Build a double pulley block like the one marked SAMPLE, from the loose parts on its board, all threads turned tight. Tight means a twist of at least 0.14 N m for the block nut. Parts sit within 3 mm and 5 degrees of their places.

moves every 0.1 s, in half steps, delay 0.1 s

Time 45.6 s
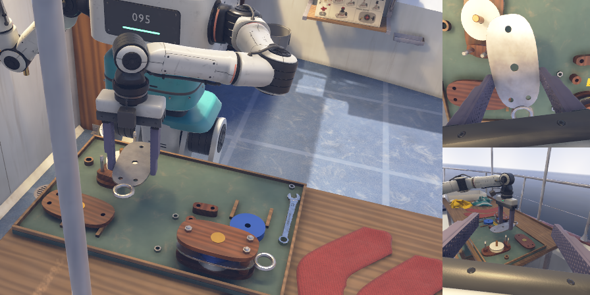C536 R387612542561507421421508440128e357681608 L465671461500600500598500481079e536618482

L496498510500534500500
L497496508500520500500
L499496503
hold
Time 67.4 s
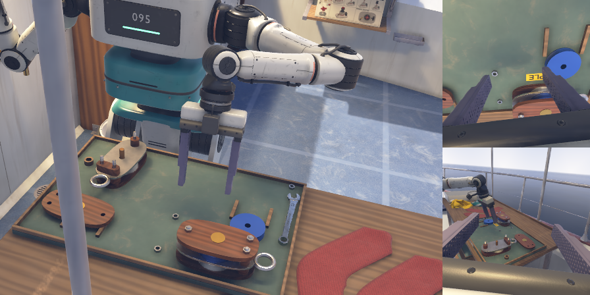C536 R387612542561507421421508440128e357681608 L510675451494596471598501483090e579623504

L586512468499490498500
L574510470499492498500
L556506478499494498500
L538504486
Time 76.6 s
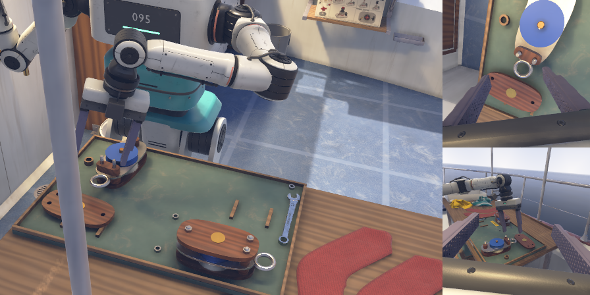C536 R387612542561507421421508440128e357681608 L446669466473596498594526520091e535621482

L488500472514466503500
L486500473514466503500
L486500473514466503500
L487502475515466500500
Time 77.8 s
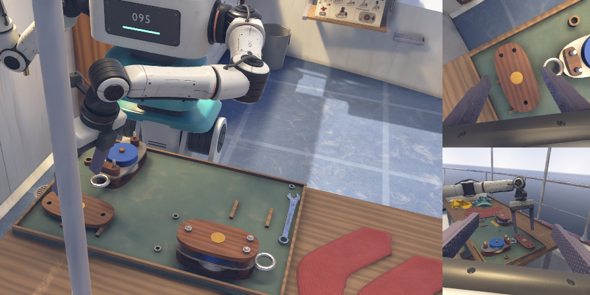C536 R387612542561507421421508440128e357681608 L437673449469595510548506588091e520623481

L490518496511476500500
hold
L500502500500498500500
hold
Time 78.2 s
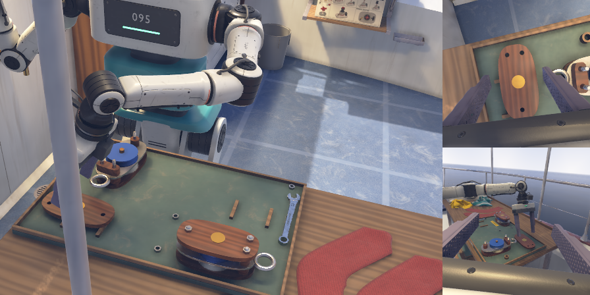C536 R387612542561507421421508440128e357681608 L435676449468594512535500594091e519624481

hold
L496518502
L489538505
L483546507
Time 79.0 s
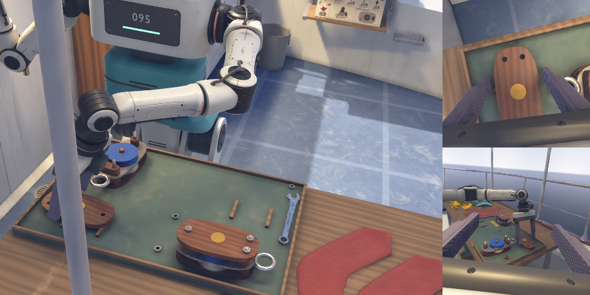C536 R387612542561507421421508440128e357681608 L431688450468594512535500594091e517630482

L498504501
hold
L500500500500500500480
hold
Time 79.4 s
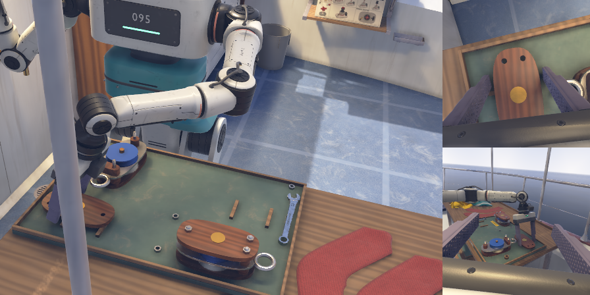C536 R387612542561507421421508440128e357681608 L431689450468594512535500594091e516631482

hold
hold
hold
hold
hold
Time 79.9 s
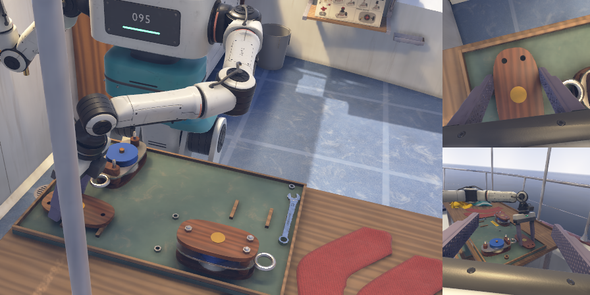C536 R387612542561507421421508440128e357681608 L431689450468594512535500594079e516631482

hold
L502482499501494497490
L503466501500486496500
L504458505500476496500
L512458508499468494500
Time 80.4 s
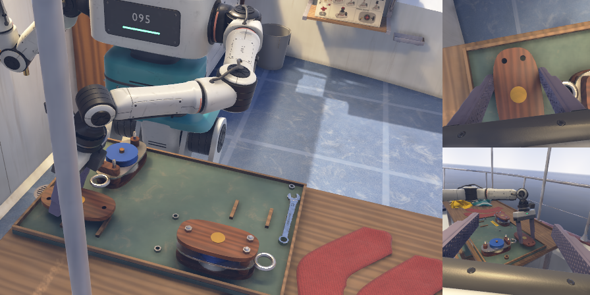C536 R387612542561507421421508440128e357681608 L431683451469595509525499597078e517627481

L518460512501466493500
L520466517501466493500
L523472523499466494500
L526476526500464496500
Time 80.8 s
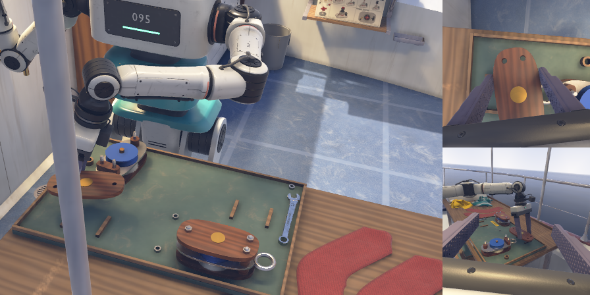C536 R387612542561507421421508440128e357681608 L436675455473596501498499600078e524622481

L529478527500464496500e538476503
L529482527500466496500
L530486529499466498500
L530490529499464498500
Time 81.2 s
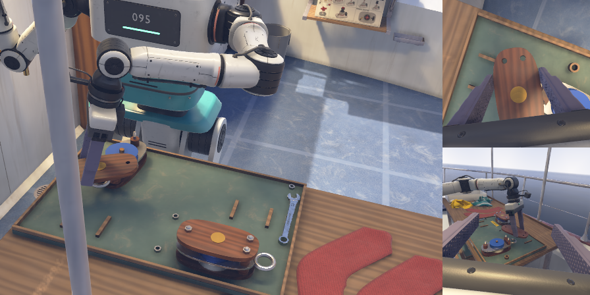C536 R387612542561507421421508440128e357681608 L442671461475597493471500596078e532617482

L532492530499464498500
L532492530499464498500
L530494531499464498500
L530496531498464501500
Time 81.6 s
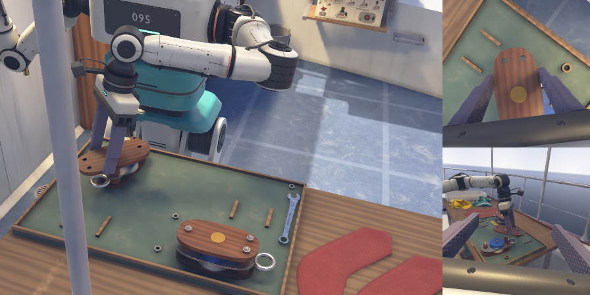C536 R387612542561507421421508440128e357681608 L449670467479597485445501584078e538614483

L532496530498466501500
L532496530498466501500
L530498531497464503500
L533500532497464503500
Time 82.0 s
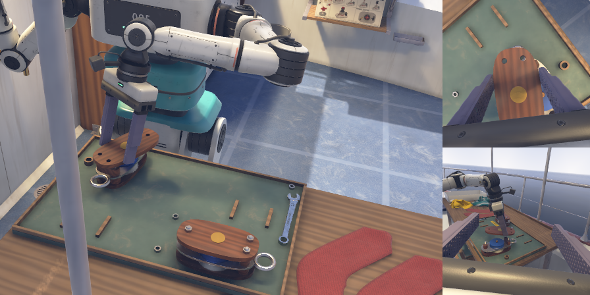C536 R387612542561507421421508440128e357681608 L456669474482596477425502566078e543613484

L532500530497464503500
L530500529495466504500
L527502528495470504500e511484506
L524502525497474503500e510486504
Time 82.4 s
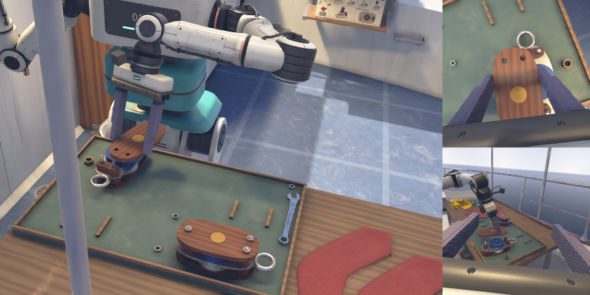C536 R387612542561507421421508440128e357681608 L463669481486594470411501545078e546610486

L514500513499484503500
L504500505
hold
hold
L488500498
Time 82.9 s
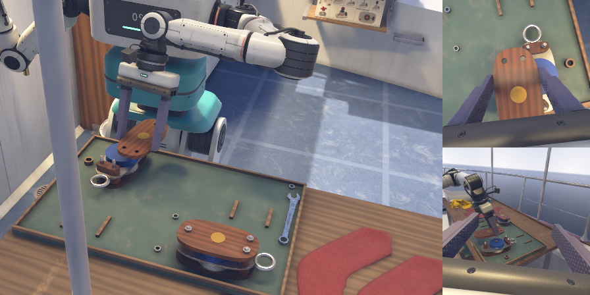C536 R387612542561507421421508440128e357681608 L465670483487594468408500538078e547610486

L475500498
L464500498
L455500497498500501500
L455502497496500502500
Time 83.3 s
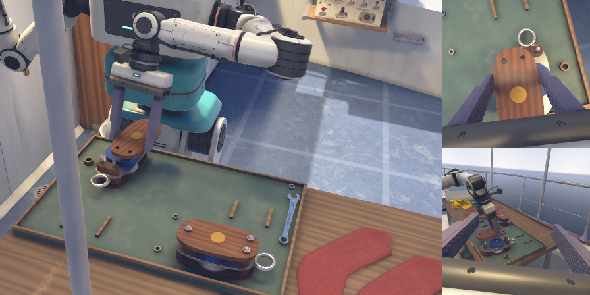C536 R387612542561507421421508440128e357681608 L459670482487594468408500538078e539609484

L464506498
L480510498498500501500
L493514499
L500514500
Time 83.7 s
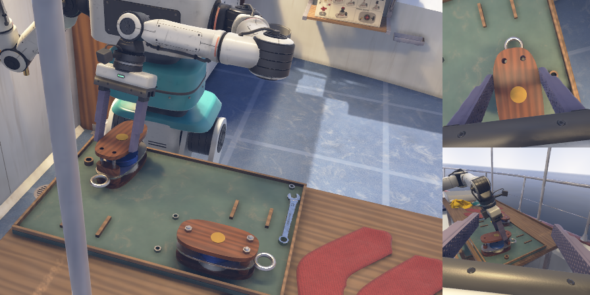C536 R387612542561507421421508440128e357681608 L452671481487593466407501538078e533610483

L501512502
L500510500
L500512500
L500514500
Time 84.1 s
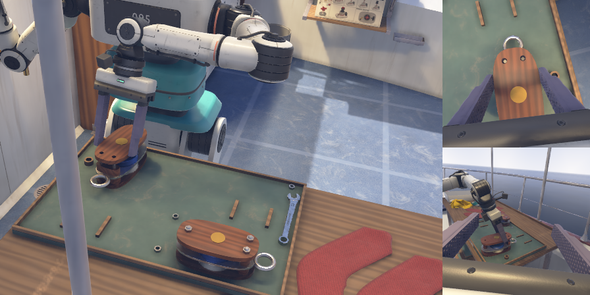C536 R387612542561507421421508440128e357681608 L452674481487593466407501538078e533612483

L500516500
L500516500
L501514502
L501508502
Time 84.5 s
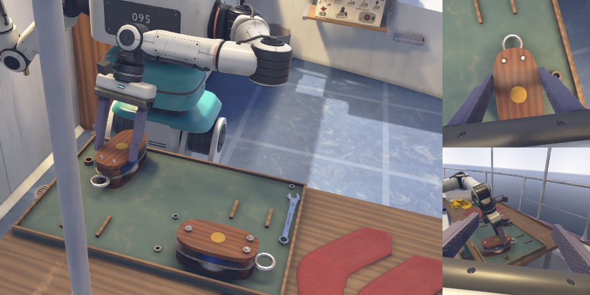C536 R387612542561507421421508440128e357681608 L452678481487593466407500538078e533613482

hold
hold
L500502500499500498514
hold
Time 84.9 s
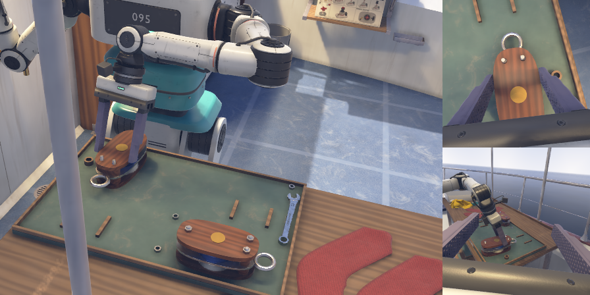C536 R387612542561507421421508440128e357681608 L452678482487593467408501538078e533613482

hold
hold
hold
hold
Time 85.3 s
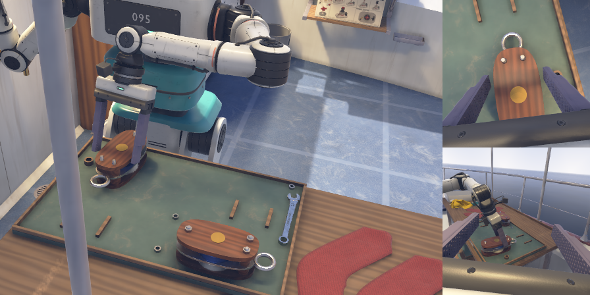C536 R387612542561507421421508440128e357681608 L452678482487593466408501538092e533614482

L500490500
L500474500
L512464488504498500460
L532466469511492500460
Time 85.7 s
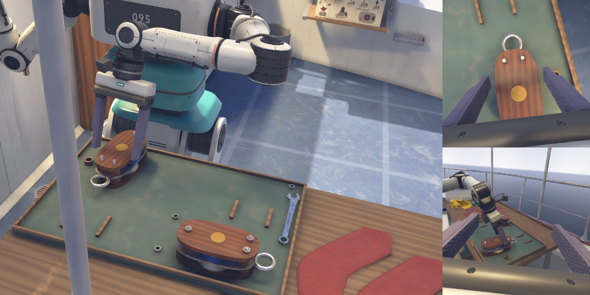C536 R387612542561507421421508440128e357681608 L453674481488594468407501538092e534611483

L553476451514488498460
L566490441518486497500
L571502437520486496460
L570508435518486497463
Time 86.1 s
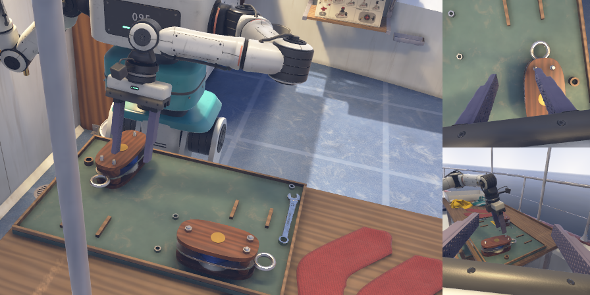C536 R387612542561507421421508440128e357681608 L467671469492598480404498528052e547613485

L570510435517484495500
L570512435519484494500e525504509
L565516439517486493500
L560520446513488495500
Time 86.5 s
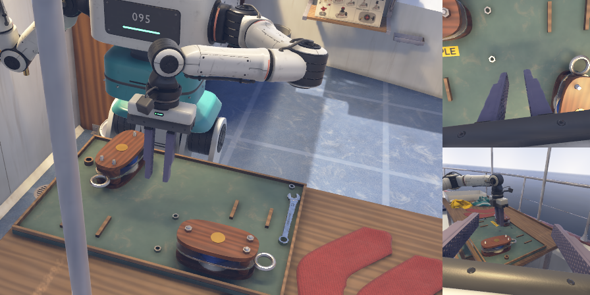C536 R387612542561507421421508440128e357681608 L482673454497600493401498517028e553615487

L546524461511490495500
L529522472509492496500
L513516486505494496500
L505506496
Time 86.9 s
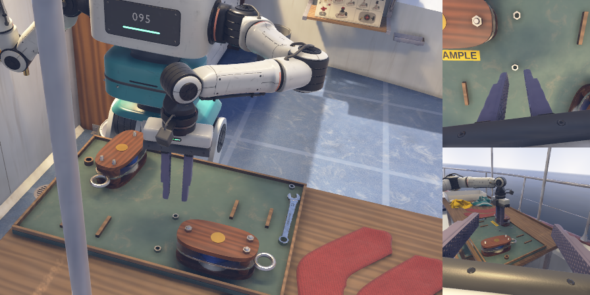C536 R387612542561507421421508440128e357681608 L490678448500600501401500510028e553618487

hold
hold
hold
L499520498
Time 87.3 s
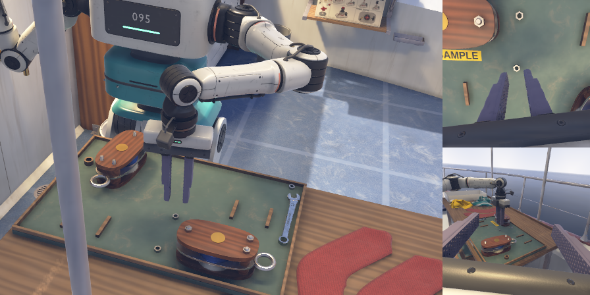C536 R387612542561507421421508440128e357681608 L490678448500600500400500510028e553617487

L499540498
L500552500
L501550502
L500540500
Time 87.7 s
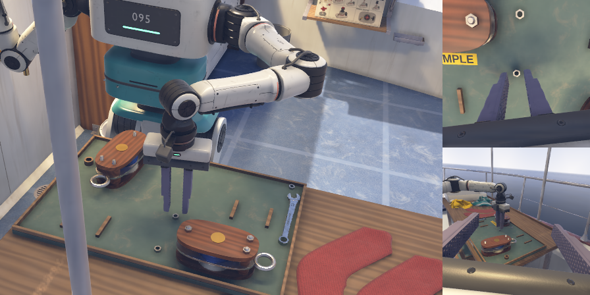C536 R387612542561507421421508440128e357681608 L490688448501600500400501510028e554622487

L500528500
L498514501
hold
hold
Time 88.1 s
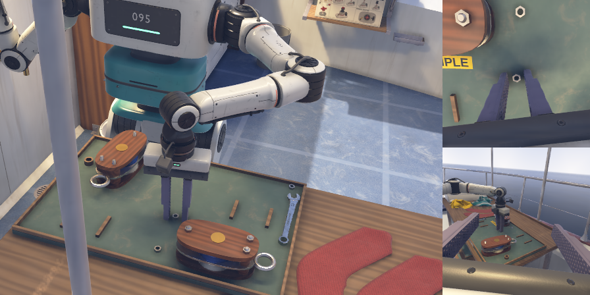C536 R387612542561507421421508440128e357681608 L490692448500600500400500510027e554623487

L500502500500502500479
hold
hold
hold
hold
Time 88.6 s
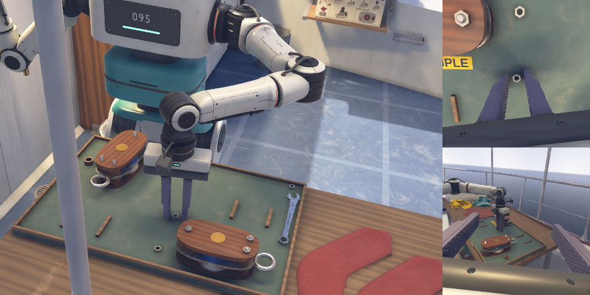C536 R387612542561507421421508440128e357681608 L490692448500600500401500511022e554623487

hold
hold
hold
L496484502500496500500
L488464507500490500500
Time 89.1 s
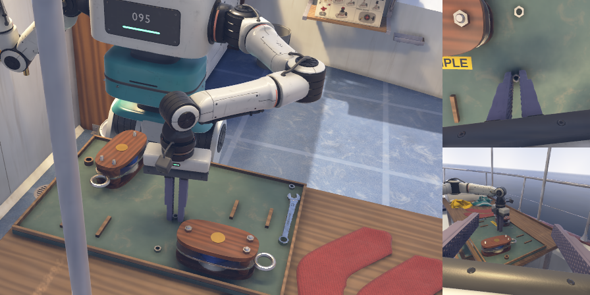C536 R387612542561507421421508440128e357681608 L490692448500600500401500510012e554623487

L465450524500482500500
L443450540500472500500
L431450547500466500500
L425452554500466500500
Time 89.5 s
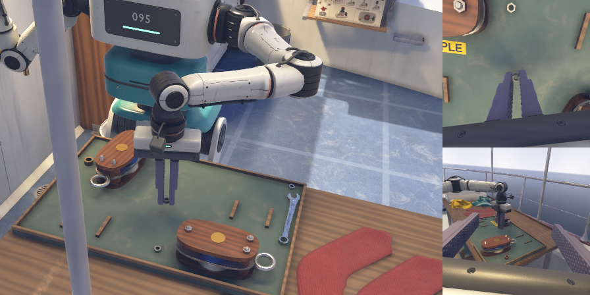C536 R387612542561507421421508440128e357681608 L480681454500600500400500493012e547618485

L421454555500466500500e443468489
L421458555502466499500e440464493
L428462550503466501500e441472495
L435466545501470502500
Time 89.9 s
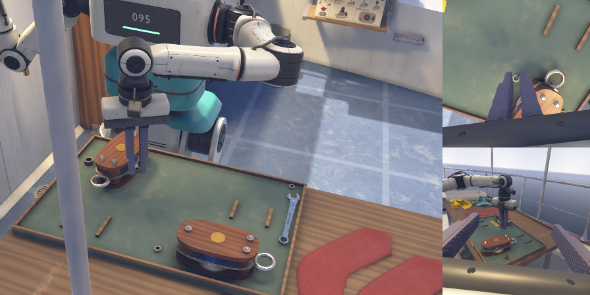C536 R387612542561507421421508440128e357681608 L463671466501600500405501468012e534611483

L450476535500478500500
L466484523500486500500
L485492511501492502500
hold
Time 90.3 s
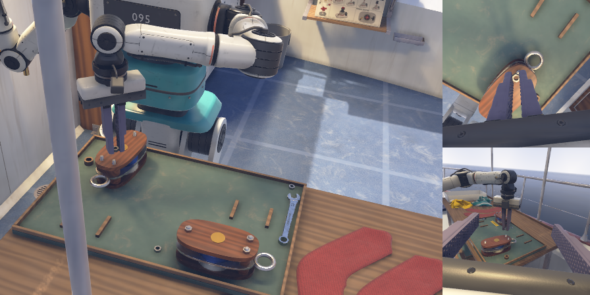C536 R387612542561507421421508440128e357681608 L453666473501600500411501454012e527608483

L500500500
hold
L500502500
L500510500
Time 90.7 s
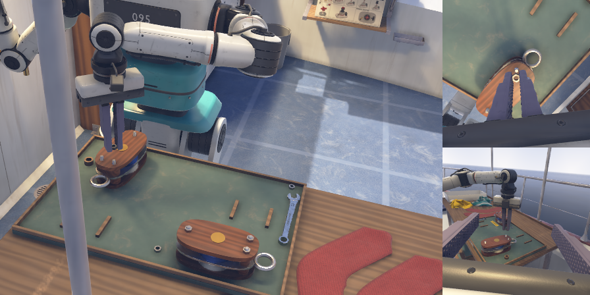C536 R387612542561507421421508440128e357681608 L453666473500600501412500453012e527609483

L500518500
L500522500
L500522500
L500520500
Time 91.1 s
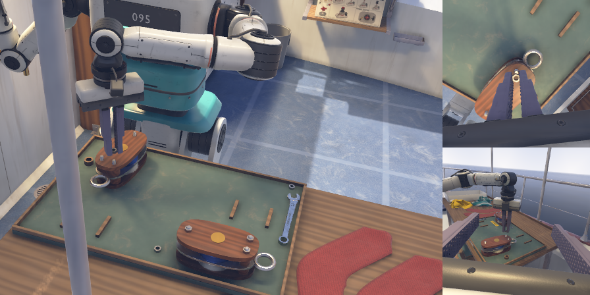C536 R387612542561507421421508440128e357681608 L453670473500600500412500453012e527611482

L500516500
L500512500
L499510498500496500500
L497506499500472500500
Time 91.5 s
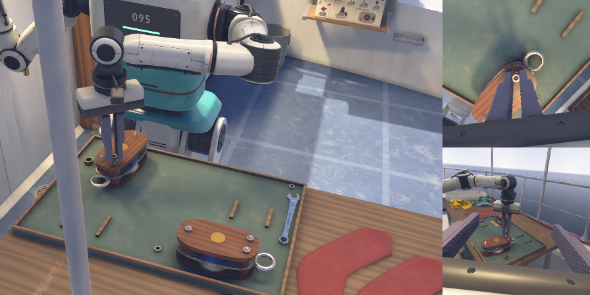C536 R387612542561507421421508440128e357681608 L453673473500600501412500453012e528612482

L498504501500448500500
L500502500500438500500
L502502499500436500500
L500504500500436500500
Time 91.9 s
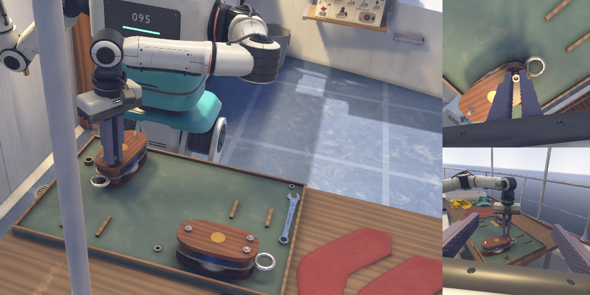C536 R387612542561507421421508440128e357681608 L453674473500600501436500423012e528612482

L500504500499440498500
L500504500499462498500
L500504500
L500504500
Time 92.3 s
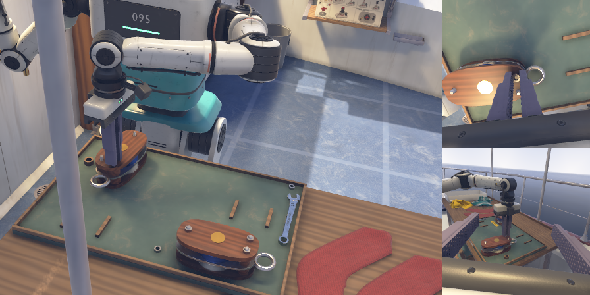C536 R387612542561507421421508440128e357681608 L453675473500600500467500405012e527611482

L500504500
hold
hold
L500504500500546500500
L500504500500590500500
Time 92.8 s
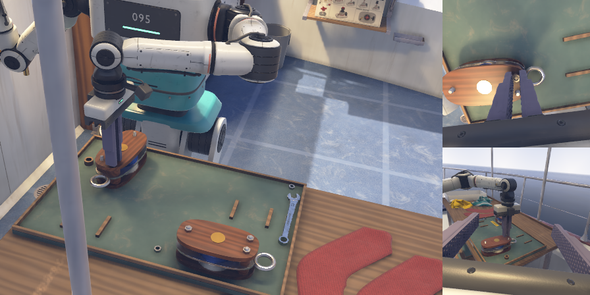C536 R387612542561507421421508440128e357681608 L453675473500600500463500407012e527612482

L500504500501606502500
L500504500501608502500
L500504500500608500500
L500504500500608500500
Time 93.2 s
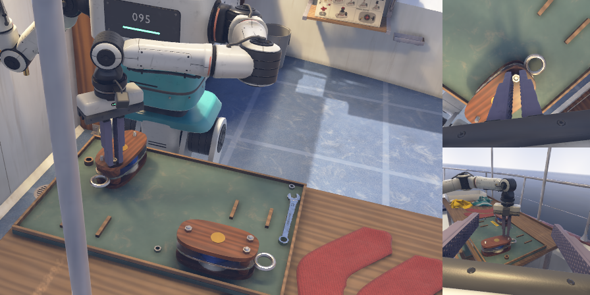C536 R387612542561507421421508440128e357681608 L453675473500600500408500462012e527614482

L500504500500608500500
L500502500502608499500
L500504500502608499500
L500504500500606500500
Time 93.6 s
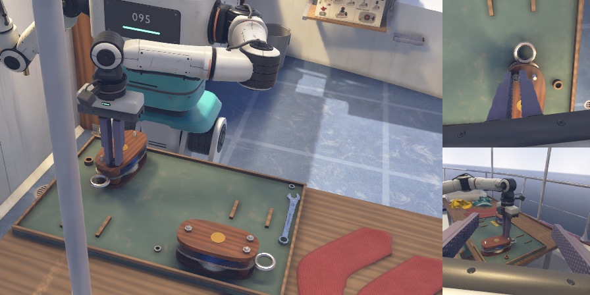C536 R387612542561507421421508440128e357681608 L453675473500600500409500541012e527616482

L500502500500606500500
L500502500500608500500
L500502500500608500500
L500502500500606500500e500500500
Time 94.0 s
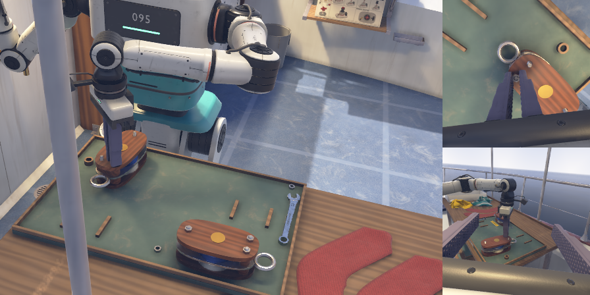C536 R387612542561507421421508440128e357681608 L453676473500600500468500595012e527617481

L498502501500606500500
L498502501502606499500
L498502501502606499500
L500502500500606500500
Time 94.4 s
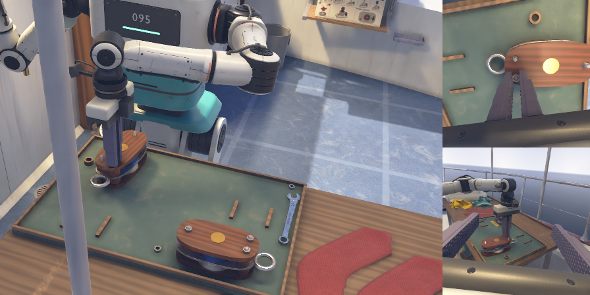C536 R387612542561507421421508440128e356681608 L453676473500600500547500588012e527618481

L500502500500606500500
L498502501502606499500
L498502501500606500500
L498502501500606500500
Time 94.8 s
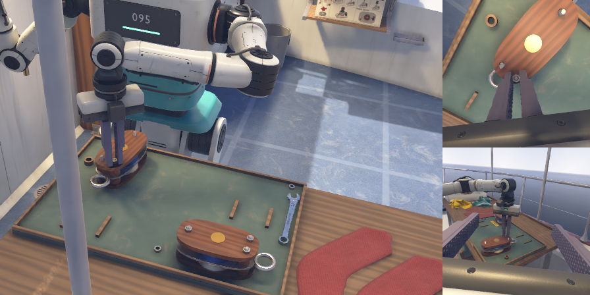C536 R387612542561507421421508440128e356681608 L453676473500600500596500527012e527619481

L499502503502606499500
L501502502500606500500
L501502502500606500500
L501502502502598499500
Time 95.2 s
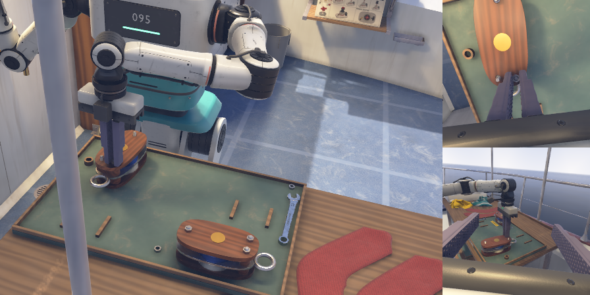C536 R387612542561507421421508440128e356681608 L453676473499600500586500448012e527620481

L500502500502562499500
hold
hold
hold
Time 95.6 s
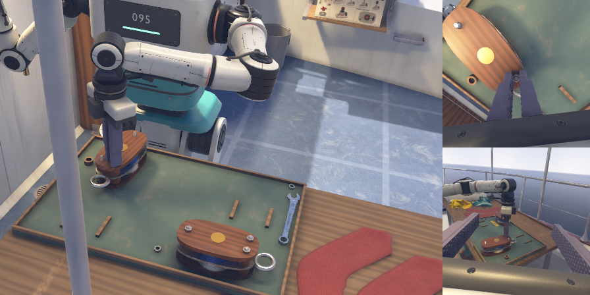C536 R387612542561507421421508440128e356681608 L453676473500600500561500420012e527621481

L501502502500500500510
L501502502500500500507
hold
hold
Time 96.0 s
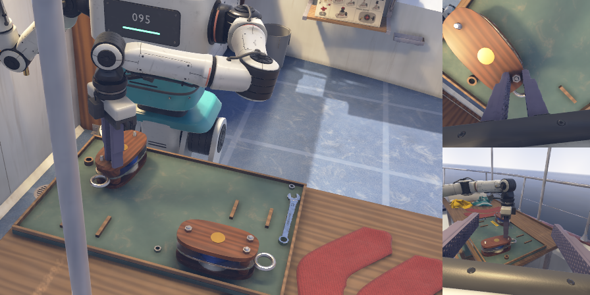C536 R387612542561507421421508440128e356681608 L453676473500600500560500420022e527621481

L499500498500474500500
L499500498500432500500
L500498500500404500500e503488501
L500498500500396500500
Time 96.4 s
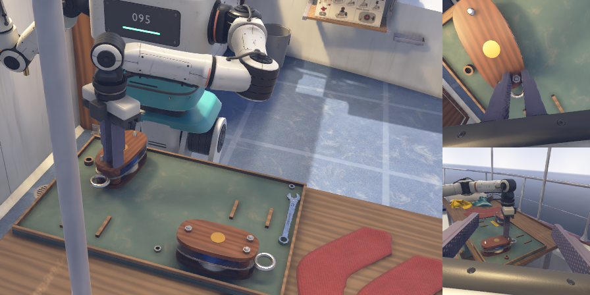C536 R387612542561507421421508440128e356681608 L453676473500600500589500454019e527620481

L500500500500396500500
L500500500500396500500
L500500500500396500500
L500500500500396500500
